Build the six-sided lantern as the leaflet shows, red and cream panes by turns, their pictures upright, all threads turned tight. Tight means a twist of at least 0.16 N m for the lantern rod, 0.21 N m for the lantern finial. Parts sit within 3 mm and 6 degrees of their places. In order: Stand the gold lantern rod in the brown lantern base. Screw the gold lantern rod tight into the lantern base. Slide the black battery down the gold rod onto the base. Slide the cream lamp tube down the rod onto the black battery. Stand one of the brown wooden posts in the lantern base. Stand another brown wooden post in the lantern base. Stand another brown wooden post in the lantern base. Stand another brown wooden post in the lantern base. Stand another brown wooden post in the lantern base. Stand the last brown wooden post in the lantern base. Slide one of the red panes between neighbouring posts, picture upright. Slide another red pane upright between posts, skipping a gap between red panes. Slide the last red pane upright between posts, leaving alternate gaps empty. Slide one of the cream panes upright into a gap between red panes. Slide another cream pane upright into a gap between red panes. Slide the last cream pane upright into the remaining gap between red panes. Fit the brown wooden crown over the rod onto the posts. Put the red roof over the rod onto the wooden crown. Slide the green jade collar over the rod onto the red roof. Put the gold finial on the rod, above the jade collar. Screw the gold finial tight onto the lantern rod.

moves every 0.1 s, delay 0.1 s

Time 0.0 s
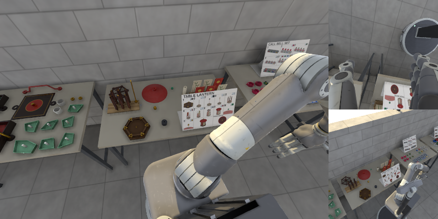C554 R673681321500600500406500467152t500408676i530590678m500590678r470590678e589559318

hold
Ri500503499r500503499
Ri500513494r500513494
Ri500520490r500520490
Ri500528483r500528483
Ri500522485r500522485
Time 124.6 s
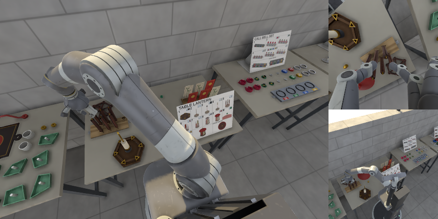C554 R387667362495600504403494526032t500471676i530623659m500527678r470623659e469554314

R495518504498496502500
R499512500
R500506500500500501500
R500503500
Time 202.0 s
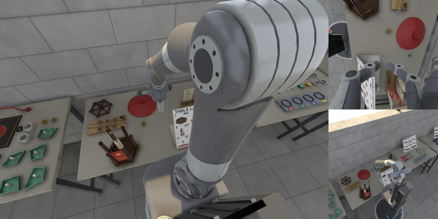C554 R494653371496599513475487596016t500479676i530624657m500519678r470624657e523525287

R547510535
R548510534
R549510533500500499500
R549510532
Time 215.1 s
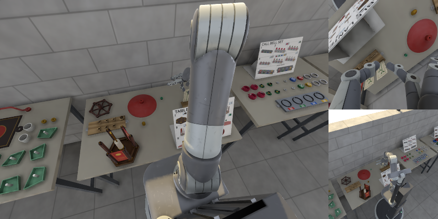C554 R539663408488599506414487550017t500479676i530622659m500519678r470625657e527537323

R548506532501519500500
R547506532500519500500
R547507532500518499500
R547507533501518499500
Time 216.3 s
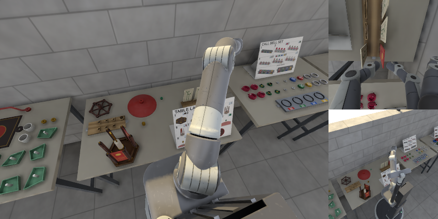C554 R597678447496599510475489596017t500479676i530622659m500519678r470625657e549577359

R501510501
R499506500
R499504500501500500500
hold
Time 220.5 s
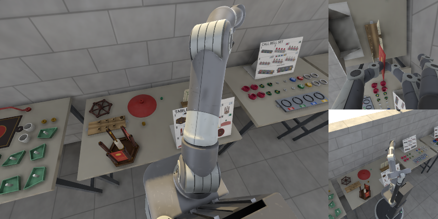C554 R576635436500599513499487599000t500490675i530599675m500510677r470599674e532552343

R450498469499516500500r500496502e468475466
R451498470499516500500t500523487i500497501e472479466
R450498470499515500500e476481466
R450498470499515500500
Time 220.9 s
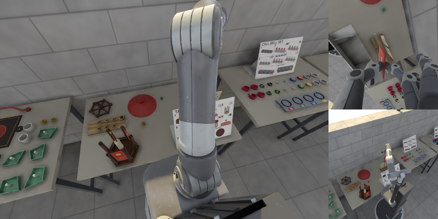C554 R554633422503599512523487596000t500490675i530596676m500510677r470595676e518540327

R451498469499516500500
R450498469499516501500
R450498470499516501500
R451498471499516500500
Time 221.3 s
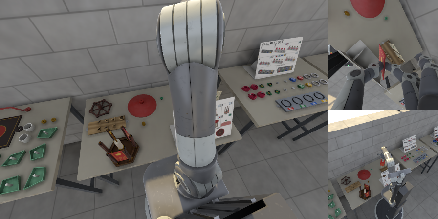C554 R532633408505599512546487588000t500490675i530595676m500510677r470595676e511532310

R450498470498516500500
R450498470498516500500
R451499470499516500500
R450498470499515500500
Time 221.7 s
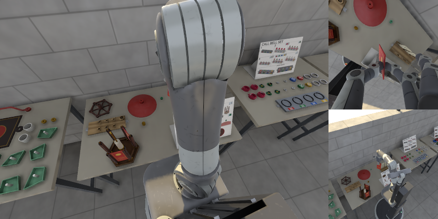C554 R510632395508599509567488573000t500490675i530595676m500510677r470595676e511528297

R450498470499515500500
R451498470499516500500
R451498471500516501500
R451498470500516501500
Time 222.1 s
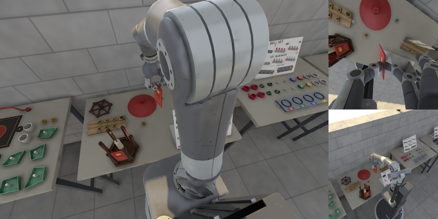C554 R488631381510599507583488555000t500490675i530595676m500510677r470595676e513526290

R451498470499515500500
R451498470499515500500
R450498470499516501500e483503494
R451498470499516501500
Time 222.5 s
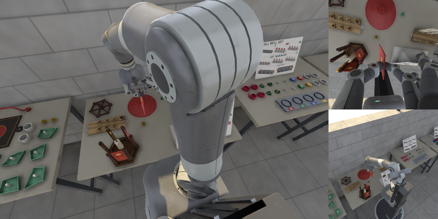C554 R466630367511599504593488533000t500490675i530595676m500510677r470595676e510527287

R451499470500516500500
R452498471500516500500
R451498470499515501500
R451498470499515501500
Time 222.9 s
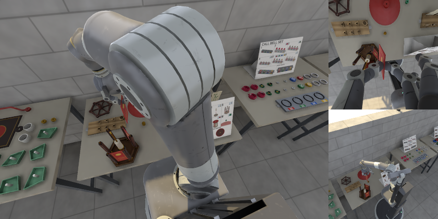C554 R444629354512599501599488509000t500490675i530595676m500510677r470595676e501528284

R452499471500515500500
R452502471500515500500
R454506472500515501500
R463512477500512501500
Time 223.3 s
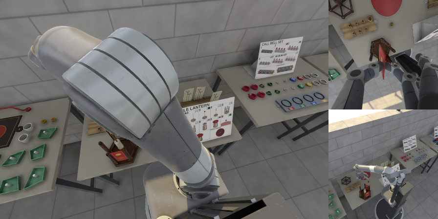C554 R423629340513599498598487485000t500490675i530595676m500510677r470595676e489532282

R474517484500508501500
R486517492500505501500
R495515497
R499511500
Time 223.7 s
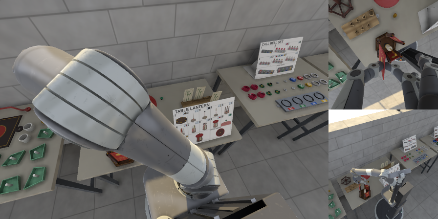C554 R413636334512599497596487473000t500490675i530595676m500510677r470595676e480537279

R501506501
R501502501
hold
R500500500
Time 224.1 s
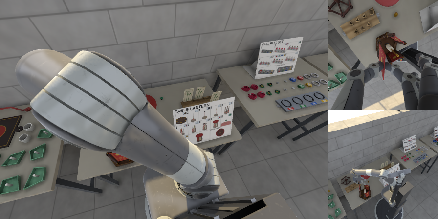C554 R412639334512599497596488474000t500490675i530595676m500510677r470595676e479538280

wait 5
R501500500
hold
hold
R501499500
hold
R500500500
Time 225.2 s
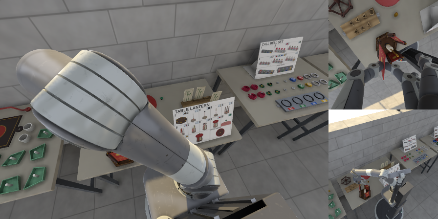C554 R413639334512599497596488474000t500490675i530595676m500510677r470595676e479537279

R499504500499500498500e492505498
R498508500499501497500
R498511500499501498500
R500511500
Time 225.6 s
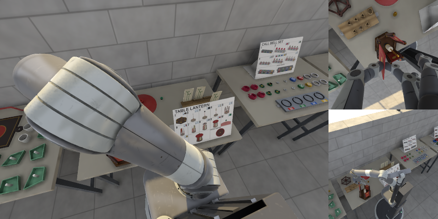C554 R412641334514599496595485473000t500490675i530595676m500510677r470595676e476539279

R501511500
R500510500
R500507500
R501504500
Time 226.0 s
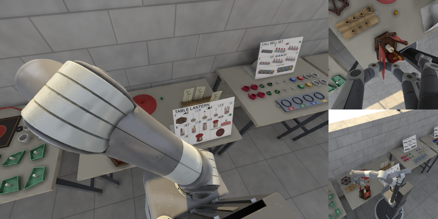C554 R412646334515599496595485473000t500490675i530595676m500510677r470595676e474541279

hold
R500500500
hold
hold
R500511500
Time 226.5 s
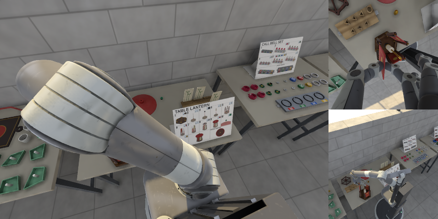C554 R412647334514599496595485473000t500490675i530595676m500510677r470595676e474541279

R500523500
R500534500
R500541500
R501544500
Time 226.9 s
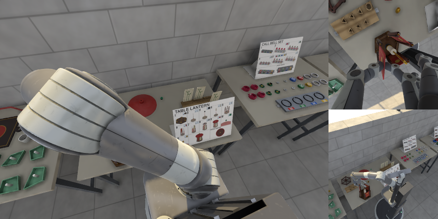C554 R412659334515599495595485473000t500490675i530595676m500510677r470595676e470544280

R501543500
R500540500
R500536500
R500527500
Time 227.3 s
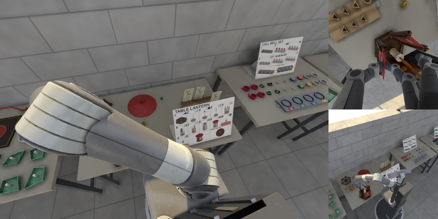C554 R412678334515599495595484473000t500490675i530595676m500510677r470595676e461551282

R501517500t500517491m500470483
R501510500t500506498m500489496
R500506500t500499500m500501500
Rt500498500m500502500
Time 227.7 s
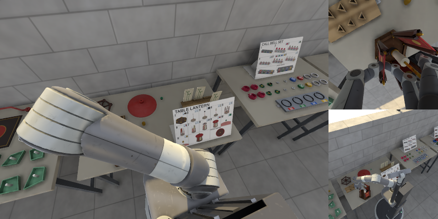C554 R412685334515599496595485473000t500489675i530595676m500510678r470595676e457555283

Rt500497500m500503500
R501501500t500496500m500503500
Rt500493500i500515492m500505500r500514492
Ri500517491r500522487
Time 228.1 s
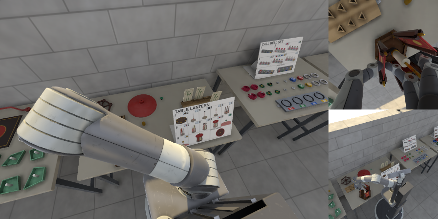C554 R412685334514599496595485473004t500486675i530595676m500514678r470595676e457555283

Ri500520488r500523486
R500498500i500516489r500516489
R500488500i500513490r500509492
R500477500t500498500m500502500r500505495
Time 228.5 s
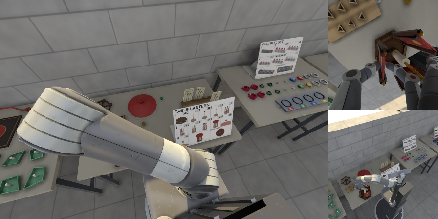C554 R412685334515599496595485473013t500481675i530618663m500517678r470620661e457555283

R500468500i500504496r500503497
R501464501i500502498r500503497
R505469505500497499500r500503497
R510477510500494499500i500501499r500503497
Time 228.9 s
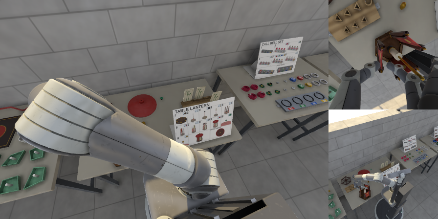C554 R413670334514599496595485474016t500480675i530624658m500519678r470619662e463549281

R519486520500491500500r500503497
R528493530500486500500r500503497
R535498537500483500500r500503497
R539501539500481500500
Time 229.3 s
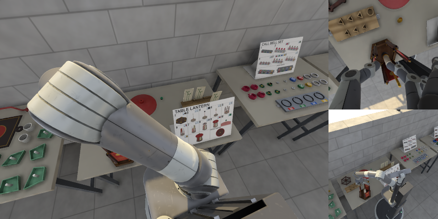C554 R422665345515599499599485491016t500479676i530624657m500519678r470617664e469544284

R540502539500481500500r500505496
R540501540500481500500r500506495
R541501539500480500500
R542502539500480500500r500505496
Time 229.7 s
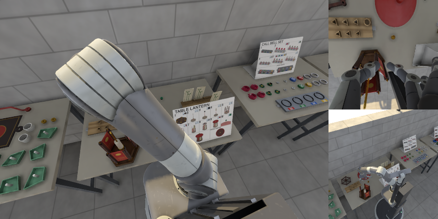C554 R440666363514599503597486521016t500479676i530624657m500519678r470618663e476541293

R541502538501481500500r500505496
R542502537501481500500r500505496
R543502537500481500500r500503497
R543501537500480500500
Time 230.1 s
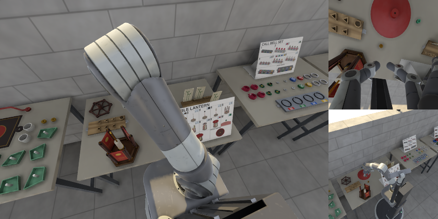C554 R459667380512599507586486550016t500479676i530624657m500519678r470623659e483539302

R544501536500480500500
R545501535500481501500
R545502534501481501500
R546502533501480500500
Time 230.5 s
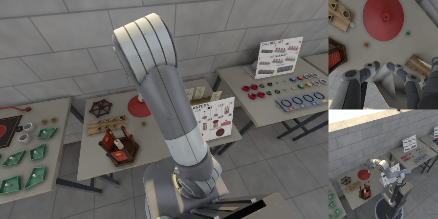C554 R478668396509599509567487573016t500479676i530624657m500519678r470624657e491539313

R547501531500480500500
R548502530500480500500
R549502530500481500500
R549502528500481500500
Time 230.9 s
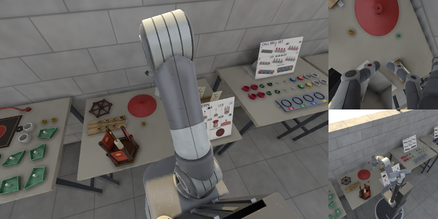C554 R499669410506599511541487591016t500479676i530624657m500519678r470624657e502541322

R550501526500481501500
R551502525500481501500
R552502525501480500500
R551503525501480500500
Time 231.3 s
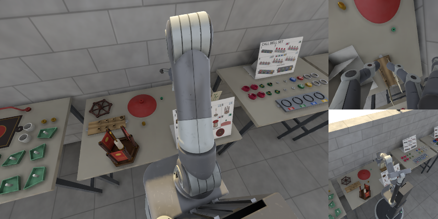C554 R521670422501599511512488599016t500479676i530624657m500519678r470624657e514544332

R550506525500481500500
R548510524500482500500
R538515519500486500500
R527519513501490500500
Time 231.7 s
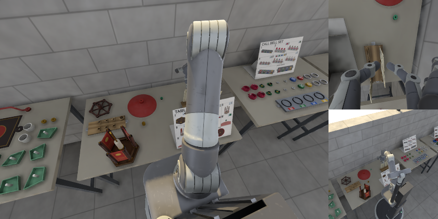C554 R543673433498599511483489598016t500479676i530624657m500519678r470624657e528551342

R514518507501494500500
R505515503
R501510501
R500506500
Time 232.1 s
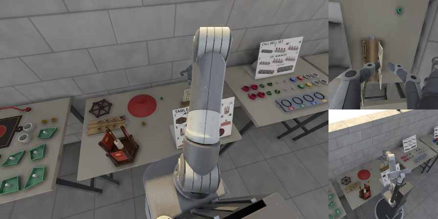C554 R549681436497599511476489596016t500479676i530624657m500519678r470624657e534557348

R500503499
hold
hold
hold
hold
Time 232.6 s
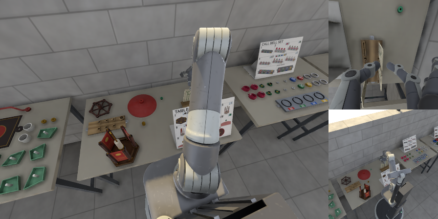C554 R549682436497599511476488596016t500479676i530624657m500519678r470624657e534557348

hold
R500500501
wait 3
R499509500
R499519500
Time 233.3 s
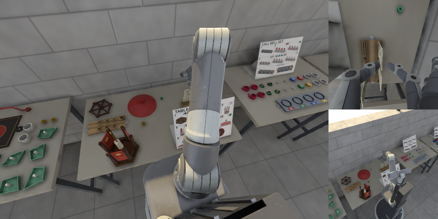C554 R549682436497599511476488596016t500479676i530624657m500519678r470624657e534558348

R500520500
R500515500t500503500m500496500
R500510500t500504500m500495500
R499507499
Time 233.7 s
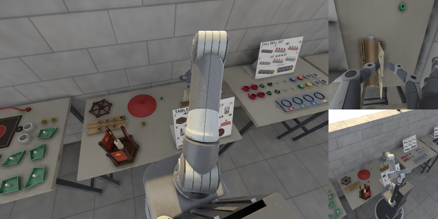C554 R548689436497599511476489596016t500480675i530624657m500519678r470624657e535561351

Rt500504500m500495500
R500500500t500504500m500495500
Rt500504500m500495500
R500500500500499500500t500504500m500495500
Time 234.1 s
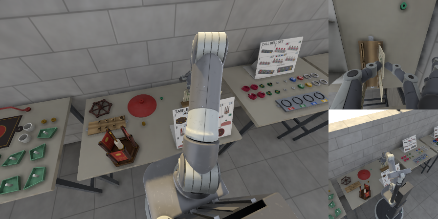C554 R548691436497599511476488596005t500484675i530624657m500513678r470624657e535562352

R500500500t500504500m500495500
Rt500503499m500493497
R500498500t500512494i500495504m500479489r500494505
R500488500t500521488i500493506m500467479r500493506
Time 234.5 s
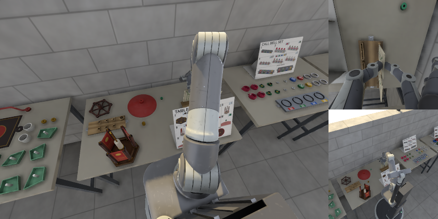C554 R548691436497599511475488596000t500487676i530624657m500510679r470624657e535562352

R500477500t500524487i500492506m500464477r500492506
R498467497i500492506m500464477r500492506
R495462494500499500500i500492506r500492506
R487462486500496500500i500492505r500492505
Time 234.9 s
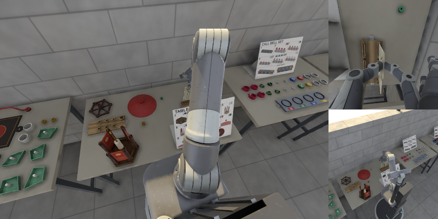C554 R548682436497599512475488596000t500489674i530616664m500508677r470616664e534557348

R479465476499493500500i500492505r500492505
R471470468499492500500i500492505r500492505
R466475463499490500500i500492505r500492505
R464480460499489500500i500492504r500492505
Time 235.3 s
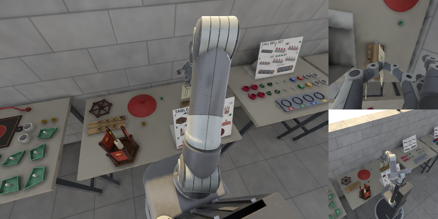C554 R539667426496599512467488594000t500489674i530607670m500508677r470606670e531545335

R464484459499489500500i500492504r500492504
R462485459499489500500i500493504
R462485459499489500500
R463485459499489500500r500498501
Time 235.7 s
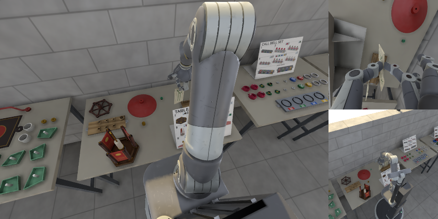C554 R523658408495599511451488586000t500489674i530597675m500508677r470597675e527534319

R463486459499489500500
R463486459499489500500
R462485459499488500500
R462485458498488500500
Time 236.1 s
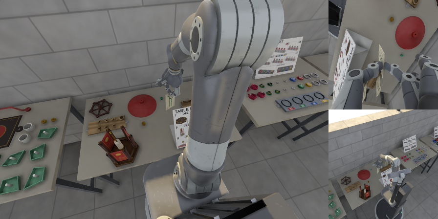C554 R507652390493599510437488577000t500489674i530595677m500508677r470595676e524528302

R463485458498489500500
R463485459499489501500
R462485459499489501500
R462486459499489500500
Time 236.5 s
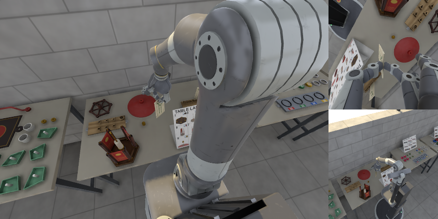C554 R491645371492599509425488565000t500489674i530595677m500508677r470595676e524525285

R462486459499489500500
R462485459499489500500
R463485459499489500500
R463485459498489501500
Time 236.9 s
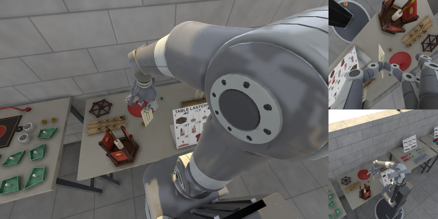C554 R474638353491599507415488551000t500489674i530595677m500508677r470595676e526524273

R462486459498489501500
R462489460499489500500
R464494461499489500500
R471502469499491501500
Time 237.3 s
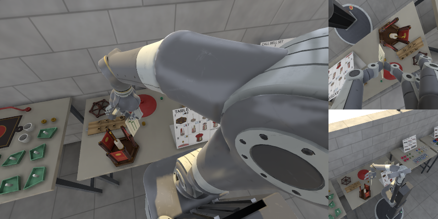C554 R458633334490599505407489536000t500489674i530595677m500508677r470595676e528525266

R480509478499494501500
R489513488499497501500
R495514495
R498511498
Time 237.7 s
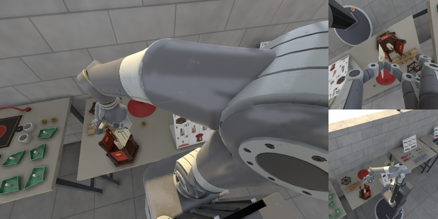C554 R449636324490599504404489527000t500489674i530595677m500508677r470595676e527524268

R500506500
R500503500
R500501500
hold
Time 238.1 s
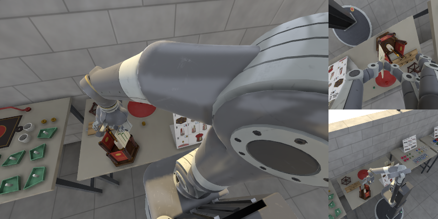C554 R448639323489599503404489527000t500489674i530595677m500508677r470595676e526524269

hold
hold
R500504501500499502500
R500509502500499503500
R500512502
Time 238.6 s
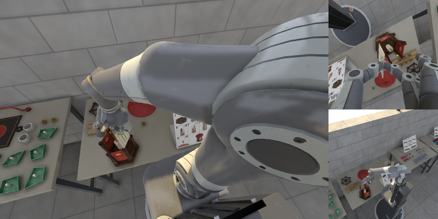C554 R448640324487599503404487526000t500489674i530595677m500508677r470595676e526524269

R500513501500500501500
R500510500
R501506499
R501503499
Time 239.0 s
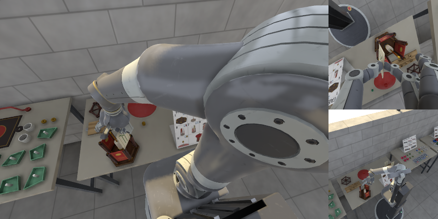C554 R448645324486599503404486526000t500489674i530595677m500508677r470595676e525524272

R500501500
hold
hold
R500511500
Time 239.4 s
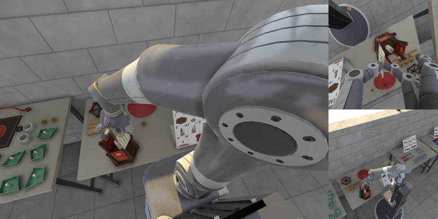C554 R448646324486599503404485526000t500489674i530595677m500508677r470595676e525524272

R500523500
R500534500
R500540500
R500543500
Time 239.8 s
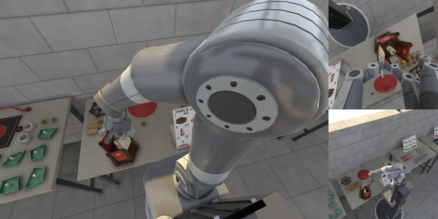C554 R448658324486599503404486526000t500489674i530595677m500508677r470595676e521524279

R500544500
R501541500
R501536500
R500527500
